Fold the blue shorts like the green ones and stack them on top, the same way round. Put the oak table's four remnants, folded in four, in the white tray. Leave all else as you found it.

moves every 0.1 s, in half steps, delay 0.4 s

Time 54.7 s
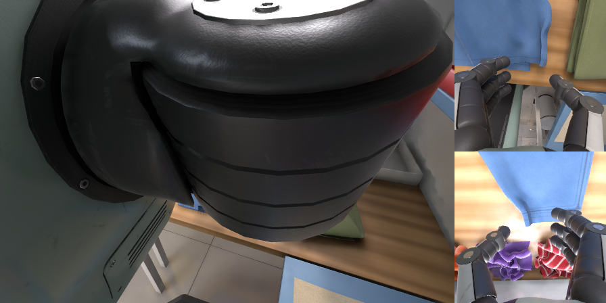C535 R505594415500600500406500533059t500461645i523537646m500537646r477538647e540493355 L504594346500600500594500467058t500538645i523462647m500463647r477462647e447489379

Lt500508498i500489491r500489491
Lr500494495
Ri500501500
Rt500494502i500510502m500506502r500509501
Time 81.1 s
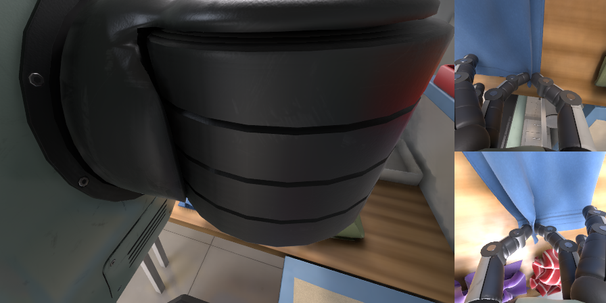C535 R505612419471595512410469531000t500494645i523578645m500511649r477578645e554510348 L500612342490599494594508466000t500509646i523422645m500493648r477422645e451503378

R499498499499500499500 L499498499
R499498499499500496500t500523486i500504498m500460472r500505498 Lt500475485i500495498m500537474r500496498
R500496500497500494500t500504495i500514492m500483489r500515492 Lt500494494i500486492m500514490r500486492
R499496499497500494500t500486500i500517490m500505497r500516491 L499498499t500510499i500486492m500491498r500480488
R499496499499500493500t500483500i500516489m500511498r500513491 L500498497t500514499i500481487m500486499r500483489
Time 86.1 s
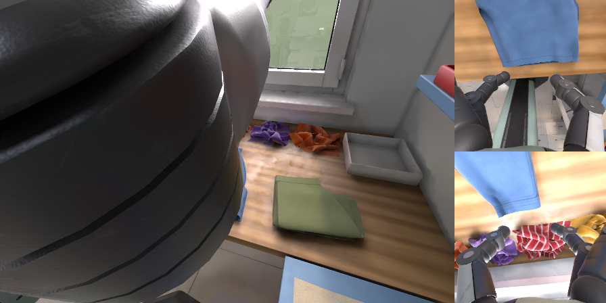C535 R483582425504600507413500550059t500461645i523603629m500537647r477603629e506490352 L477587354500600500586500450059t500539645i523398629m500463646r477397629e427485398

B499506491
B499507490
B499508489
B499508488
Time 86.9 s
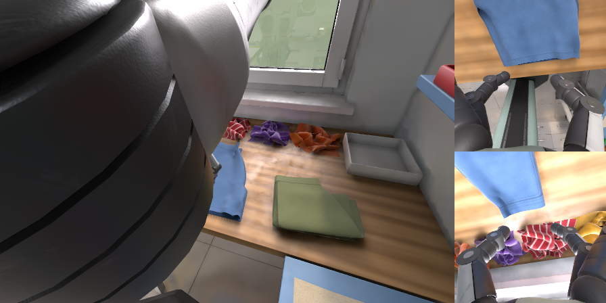C535 R485582423505600507416500554059t500461645i523603629m500537647r477603629e505490350 L476587354500600500584500446059t500539645i523398629m500463646r477397629e427485400

B499510485
B498510485
B498511484
B498511484
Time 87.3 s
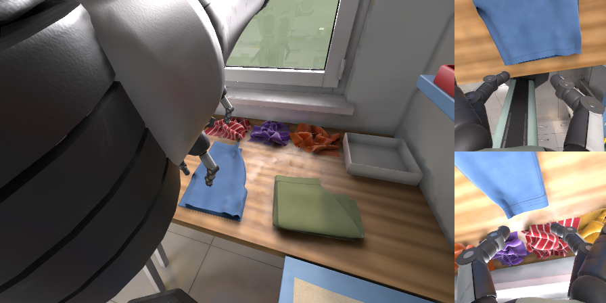C535 R487582422505600507418500557059t500461645i523603629m500537647r477603629e504490348 L475587353500600500582500442059t500539645i523398629m500463646r477397629e428485401

B498511485
B498510485
B499510485
B499510485
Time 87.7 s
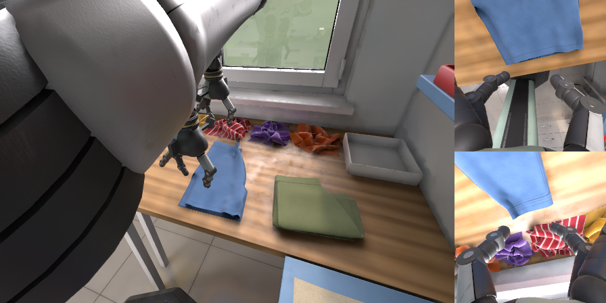C535 R489582420506600507421500561059t500461645i523603629m500537647r477603629e503490346 L474587352500600500579500438059t500539645i523398629m500463646r477397629e430485402

B498510486
B498509487
B499509487
B499508488
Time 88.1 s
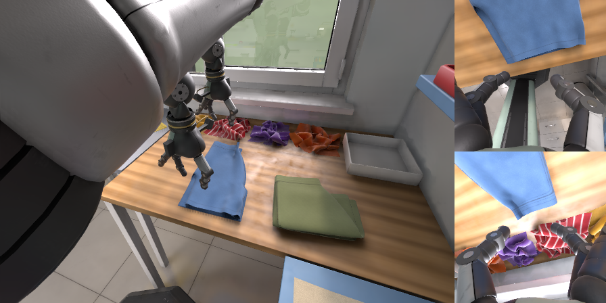C535 R491582419506600506424500565059t500461645i523603629m500537647r477603629e501490344 L473587351500600500576500435059t500539645i523398629m500463646r477397629e431485403

B499507489
B499506490
B499506491
B499505493
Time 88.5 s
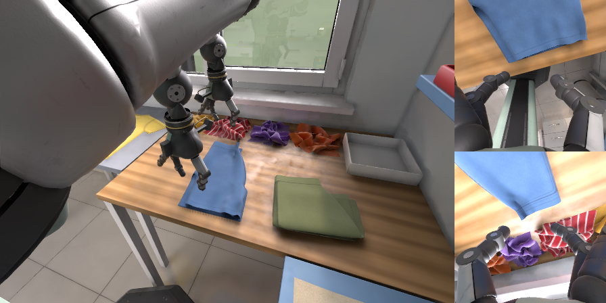C535 R493582418506600506426500568059t500461645i523603629m500537647r477603629e500490342 L471587351500600500573500432059t500539645i523398629m500463646r477397629e432485404

B499505494
B499504495
B499503496
B500501497
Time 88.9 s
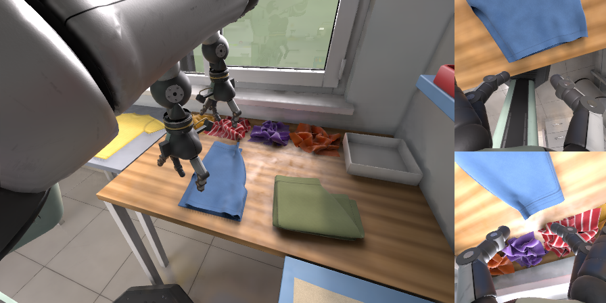C535 R494582416506600506428500570059t500461645i523603629m500537647r477603629e499490341 L471587350500600500571500430059t500539645i523398629m500463646r477397629e433485405

hold
hold
hold
hold
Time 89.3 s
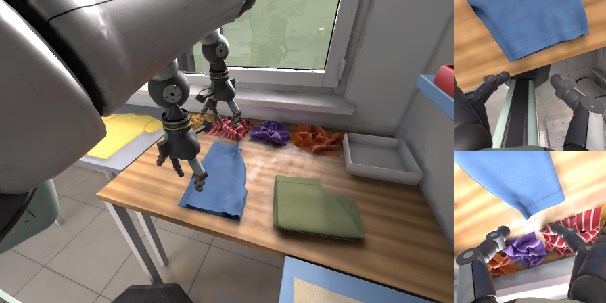C535 R494582416506600506429500571059t500461645i523603629m500537647r477603629e498490340 L470587350500600500570500429059t500539645i523398629m500463646r477397629e433485405

hold
hold
hold
hold
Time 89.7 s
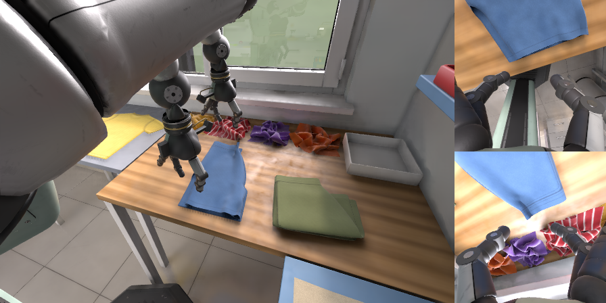C535 R495582416506600506430500571059t500461645i523603629m500537647r477603629e498490340 L471587350500600500570500429059t500539645i523398629m500463646r477397629e433485405

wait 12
B494503492
B483508476
B470515458
B462520447
B457523440
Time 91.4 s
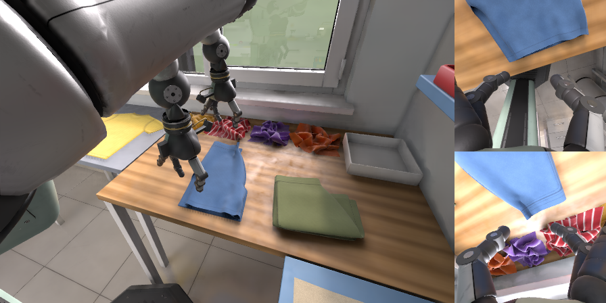C535 R495582416506600506430500571059t500461645i523603629m500537647r477603629e498490340 L471587350500600500570500428059t500539645i523398629m500463646r477397629e433485405

B460521443
B465518450
B477512466
B491505486
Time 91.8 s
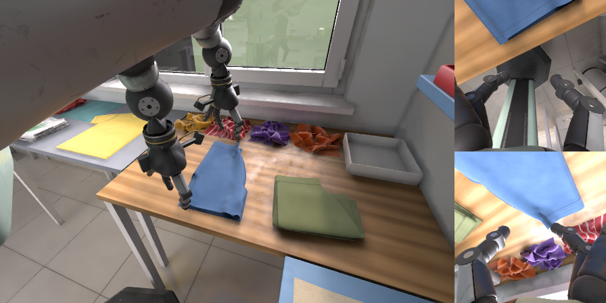C535 R495582397507600505440500580059t500461645i523603629m500537647r477603629e491489325 L462587335500600500560500420059t500539645i523398629m500463646r477397629e433485397

hold
hold
hold
hold
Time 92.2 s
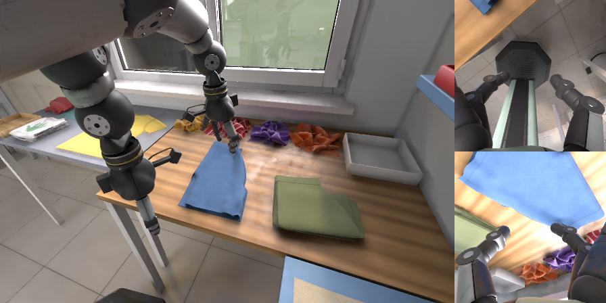C535 R493581380508600504450500587059t500461645i523603629m500537647r477603629e478490307 L452587323501600500549500413059t500539645i523398629m500463646r477397629e432485387

hold
hold
hold
hold
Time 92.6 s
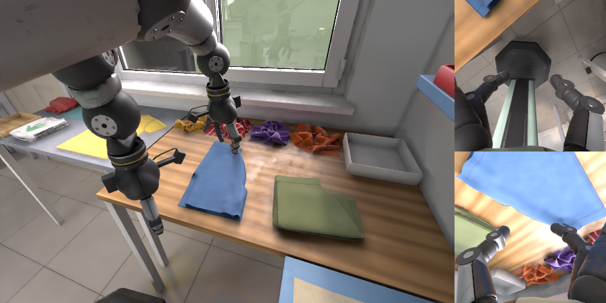C535 R494582381507600504450500587059t500461645i523603629m500537647r477603629e478490307 L454587324500600500549500413059t500539645i523398629m500463646r477397629e432485387

hold
R501498496500492500500 L493498507500492500500
R503498494500484500500 L487498518500484500500
R507498493497476500500 L483500531500476500500
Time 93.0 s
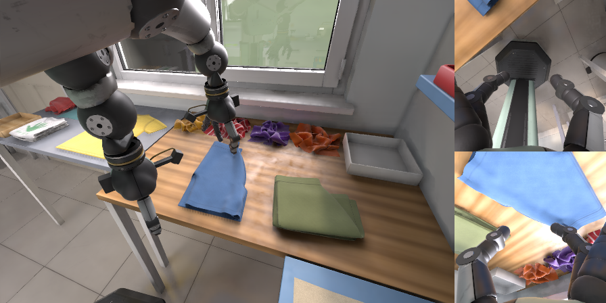C535 R494582381508600504450500587059t500461645i523603629m500537647r477603629e478490307 L453587323500600500549500413059t500539645i523398629m500463646r477397629e432485386

R511498491497470500500 L482500538500468500500
R511500491499466501500 L480500542500464500500e475490534
R511500491497464503500 L483498542500466500500e472476528
R510500490496466501500 L486498540500466500500e472484531
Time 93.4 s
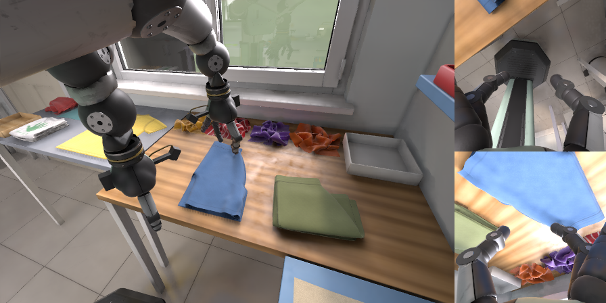C535 R494582380507600505443500582059t500461645i523603629m500537647r477603629e478489306 L452587326500600500556500417059t500539645i523398629m500463646r477397629e431485389

R510500490497466500500 L485498538500466500500
R511500491497466500500 L489500540500464500500
R510500493499466501500 L492500537500466500500
R507502493499466501500 L493500535500466500500
